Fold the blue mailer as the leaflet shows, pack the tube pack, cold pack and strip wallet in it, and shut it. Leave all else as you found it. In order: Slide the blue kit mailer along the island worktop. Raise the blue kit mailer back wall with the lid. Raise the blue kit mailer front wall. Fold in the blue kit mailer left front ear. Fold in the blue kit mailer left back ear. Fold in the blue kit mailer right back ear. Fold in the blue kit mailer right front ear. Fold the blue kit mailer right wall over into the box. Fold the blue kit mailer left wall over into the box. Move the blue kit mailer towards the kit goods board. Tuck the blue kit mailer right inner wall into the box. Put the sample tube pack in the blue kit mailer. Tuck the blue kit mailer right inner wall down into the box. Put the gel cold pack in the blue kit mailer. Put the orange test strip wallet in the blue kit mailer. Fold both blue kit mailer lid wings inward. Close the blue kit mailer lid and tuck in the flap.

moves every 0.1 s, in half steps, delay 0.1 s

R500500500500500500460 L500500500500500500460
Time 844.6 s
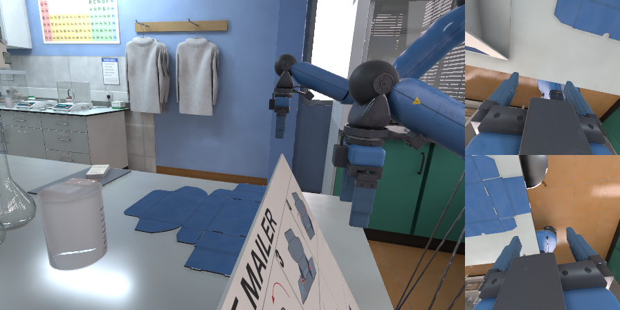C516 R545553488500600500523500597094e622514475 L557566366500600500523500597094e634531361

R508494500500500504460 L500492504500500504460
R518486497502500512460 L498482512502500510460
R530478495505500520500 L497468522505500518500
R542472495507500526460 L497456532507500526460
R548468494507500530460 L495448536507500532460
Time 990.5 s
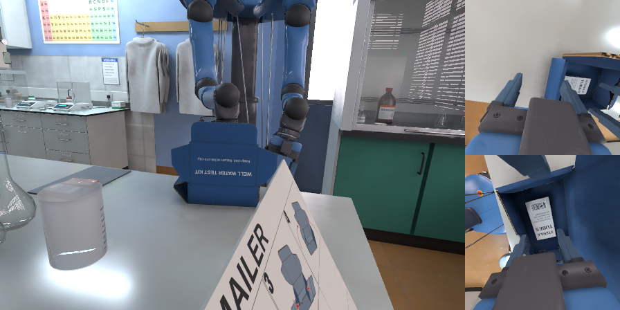C516 R495573458505600498482499402046e473520539 L534582450471593476404472507080e565521542

R403492517495554480500 L496504500
R402494515493554478500 L496508500
R408496515495552478500 L496512502
R416496511497552476500 L496514502
R432500506499550472500 L498516500
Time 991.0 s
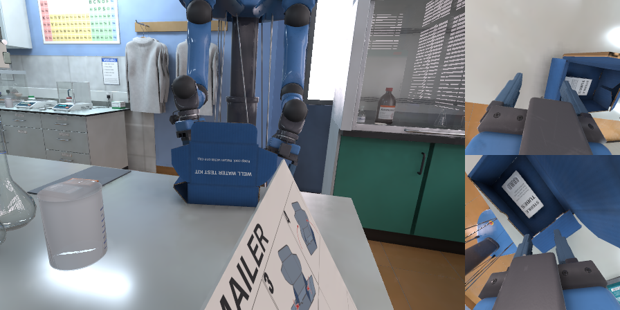C516 R472571463520597488441501419046e463525549 L533584450472593476404472507080e565520542

R450506502501546468500 L500520500
R464510495503542462500 L502524500
R474512491505540460500 L502528500
R480514489507538458500 L502530500
R482516489507538458500 L502532500
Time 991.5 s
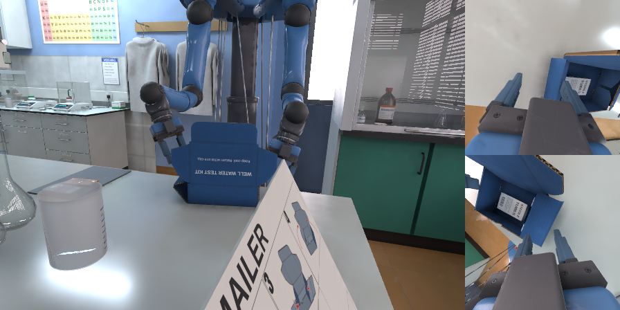C516 R459572464542587475417526451046e457526554 L533585450469592476405470507081e565520541

R480514487505538458500
R480514487505538458500 L502532502
R482516487505538458500
R482516489505538458500
R482516489504538456500
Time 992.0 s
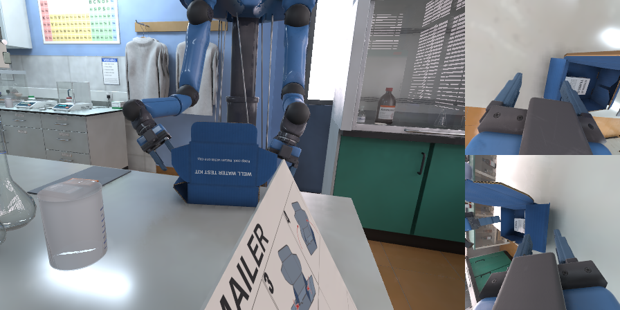C516 R454575462562566459423562483046e453526556 L533585450467591476406468508081e566520541

R488518488504536456500
R504524490500532454500
R520532491496526454500
R522532493495518464500
R518522493495512476500
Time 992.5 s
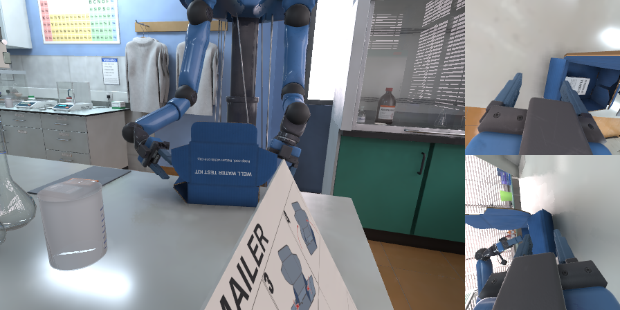C516 R454582460569534437458591503046e451526557 L533585450467591476406468508081e566520541

R510514496498506488500
hold
R500504496500500500500
hold
R502504494
R514504494
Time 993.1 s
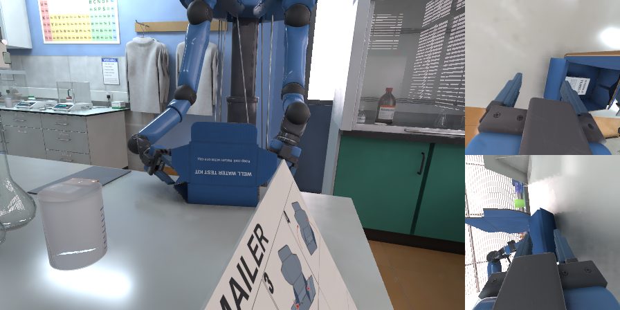C516 R456584460569527433465594502046e451526556 L533585450467591476406468508081e566520541

R526504493500500498500
R532506493
R534506491
R534506491
R532506493
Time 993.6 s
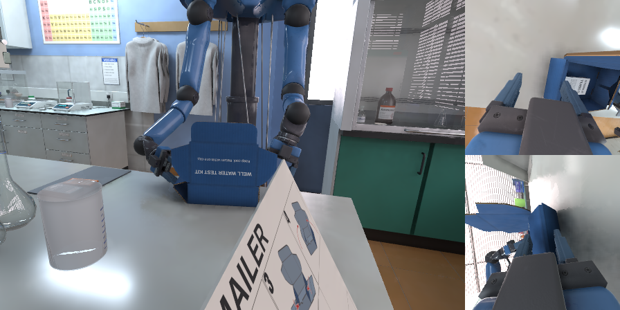C516 R463584459569527433466594502046e454527558 L533585450467591476406468508081e566520541

R528508495
R522508495
R514510494
R508512494
R506512494502500504500
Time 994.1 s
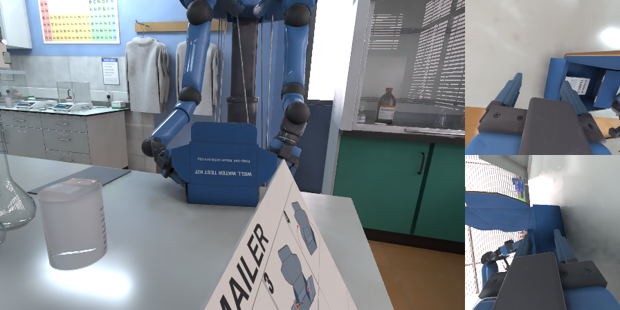C516 R469586459569527433466594502046e456527559 L533585450467591476406468508081e566520541

R504512494502500506500
R502512496502500506500
R502514496
R502514496502500504500
R502516496
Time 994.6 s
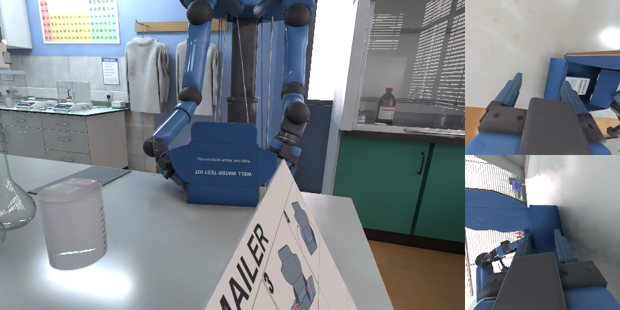C516 R470587459568529433463593503047e456527559 L533585450467591476406468508081e565520541

R502516496
R500516496502500504500
R500516496
R500516496502500504496
hold
